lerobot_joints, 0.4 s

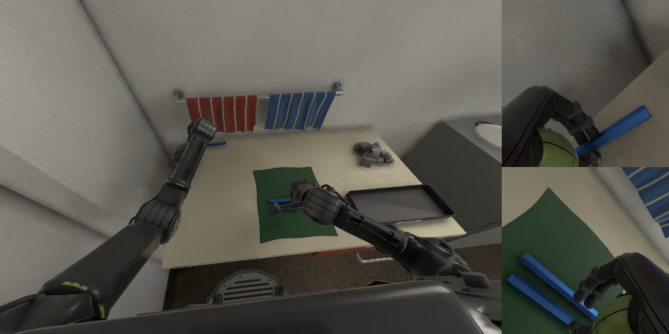R joints 18 42 -45 141 8 -103 53, 353 -193 833, 0 -17 -99, 100 -1 1, 21, tips 15 29 124, 24 64 126, 7 65 126, -10 41 60, -22 40 54. L joints 46 -1 -25 66 -21 -112 90, 580 198 821, 1 0 -100, -18 -98 0, 11, tips 15 -33 124, 24 -59 125, 6 -60 125, -10 -43 56, -22 -42 51. Torso joints 393. Base. Head -6 50. Camera 99 -8 1356, 63 -6 -77, -10 -100 0
{"right_j1.pos": 18.2, "right_j2.pos": 42.4, "right_j3.pos": -44.7, "right_j4.pos": 140.9, "right_j5.pos": 8.2, "right_j6.pos": -103.1, "right_j7.pos": 53.0, "right_grip.pos": 21, "right_thumb_x.pos": 15.3, "right_thumb_y.pos": 29.3, "right_thumb_z.pos": 124.4, "right_index_x.pos": 24.0, "right_index_y.pos": 64.5, "right_index_z.pos": 125.6, "right_middle_x.pos": 6.5, "right_middle_y.pos": 65.3, "right_middle_z.pos": 125.7, "right_ring_x.pos": -10.1, "right_ring_y.pos": 41.0, "right_ring_z.pos": 59.8, "right_little_x.pos": -21.9, "right_little_y.pos": 39.9, "right_little_z.pos": 54.1, "left_j1.pos": 46.0, "left_j2.pos": -0.6, "left_j3.pos": -24.6, "left_j4.pos": 65.8, "left_j5.pos": -21.4, "left_j6.pos": -112.1, "left_j7.pos": 89.7, "left_grip.pos": 12, "left_thumb_x.pos": 15.3, "left_thumb_y.pos": -33.2, "left_thumb_z.pos": 124.1, "left_index_x.pos": 24.2, "left_index_y.pos": -59.4, "left_index_z.pos": 125.2, "left_middle_x.pos": 6.4, "left_middle_y.pos": -59.7, "left_middle_z.pos": 125.4, "left_ring_x.pos": -9.7, "left_ring_y.pos": -42.8, "left_ring_z.pos": 56.0, "left_little_x.pos": -22.0, "left_little_y.pos": -41.8, "left_little_z.pos": 50.8, "t1.pos": 392.5, "forward.pos": 0.0, "left.pos": 0.0, "turn_left.pos": 0.0, "pan.pos": -5.7, "tilt.pos": 50.4}

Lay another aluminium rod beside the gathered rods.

{"right_j1.pos": 15.8, "right_j2.pos": 50.1, "right_j3.pos": -36.2, "right_j4.pos": 144.0, "right_j5.pos": 17.0, "right_j6.pos": -99.2, "right_j7.pos": 53.0, "right_grip.pos": 22, "right_thumb_x.pos": 15.4, "right_thumb_y.pos": 29.7, "right_thumb_z.pos": 124.4, "right_index_x.pos": 23.9, "right_index_y.pos": 64.5, "right_index_z.pos": 125.7, "right_middle_x.pos": 6.5, "right_middle_y.pos": 64.9, "right_middle_z.pos": 124.9, "right_ring_x.pos": -10.1, "right_ring_y.pos": 38.8, "right_ring_z.pos": 64.1, "right_little_x.pos": -21.0, "right_little_y.pos": 39.8, "right_little_z.pos": 57.1, "left_j1.pos": 42.0, "left_j2.pos": 0.8, "left_j3.pos": -27.9, "left_j4.pos": 78.1, "left_j5.pos": -20.2, "left_j6.pos": -114.5, "left_j7.pos": 81.7, "left_grip.pos": 0, "left_thumb_x.pos": 16.8, "left_thumb_y.pos": -45.1, "left_thumb_z.pos": 120.3, "left_index_x.pos": 23.1, "left_index_y.pos": -53.5, "left_index_z.pos": 123.2, "left_middle_x.pos": 5.9, "left_middle_y.pos": -54.5, "left_middle_z.pos": 123.3, "left_ring_x.pos": -9.9, "left_ring_y.pos": -42.1, "left_ring_z.pos": 55.9, "left_little_x.pos": -21.5, "left_little_y.pos": -41.4, "left_little_z.pos": 51.0, "t1.pos": 392.5, "forward.pos": 0.0, "left.pos": 0.0, "turn_left.pos": 0.0, "pan.pos": -5.6, "tilt.pos": 50.4}
